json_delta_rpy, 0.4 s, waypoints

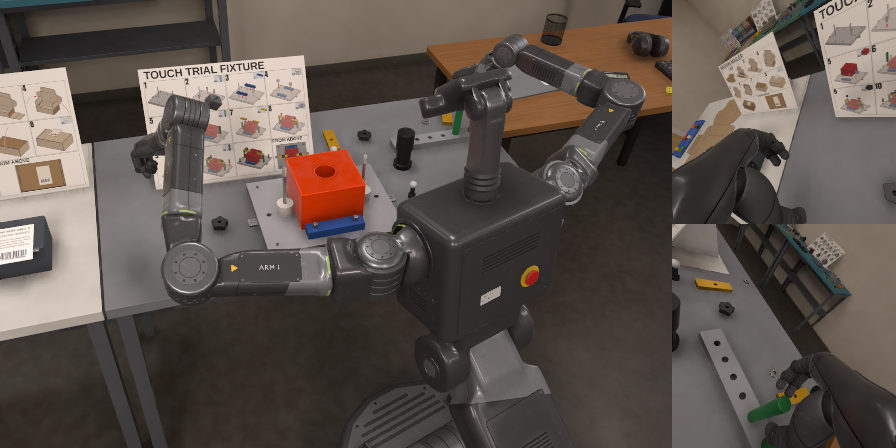R 549 -419 119, -1 0 -100, 97 26 -1, 40, tips 15 18 125, 24 74 126, 6 72 126, -10 40 66, -21 39 60. L 523 449 213, 0 0 -100, -89 -45 0, 61, tips 15 -9 125, 24 -85 125, 6 -84 126, -10 -41 66, -22 -40 59. Base. Camera -594 756 1084, 62 -42 -67, -53 -85 4

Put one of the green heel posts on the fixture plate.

{"right": {"position": {"x": 0.3, "y": 0.4, "z": 0.2}, "grip": 0.25, "thumb": {"thumb_x": 0.1, "thumb_y": 7.3, "thumb_z": 0.0}, "index": {"index_x": 0.0, "index_y": -10.0, "index_z": 0.0}, "middle": {"middle_x": 0.0, "middle_y": -9.8, "middle_z": 0.0}, "ring": {"ring_x": 0.0, "ring_y": 0.0, "ring_z": -0.6}, "little": {"little_x": 0.3, "little_y": -0.1, "little_z": 0.0}}, "left": {"position": {"x": 0.1, "y": 0.1, "z": -0.1}, "rotation": {"roll": -0.1, "pitch": 0.0, "yaw": 0.0}, "thumb": {"thumb_x": 0.1, "thumb_y": 0.6, "thumb_z": 0.0}, "index": {"index_x": 0.0, "index_y": -0.1, "index_z": 0.0}, "middle": {"middle_x": 0.0, "middle_y": 0.5, "middle_z": 0.0}, "ring": {"ring_x": 0.0, "ring_y": 0.0, "ring_z": 0.1}, "little": {"little_x": 0.0, "little_y": -0.2, "little_z": 0.0}}, "base": {"forward": 0.1, "left": -0.1, "turn_left": 0.0}}
